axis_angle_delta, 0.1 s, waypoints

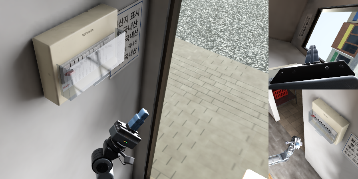R 735 -232 1462, -28 -65 71, -58 -47 -66, 0. Camera 428 329 2133, 40 -63 -66, -82 -57 6

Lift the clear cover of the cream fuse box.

position: 1.3 0.8 1.5; rotation: -0.81 0.45 0.38 21.7
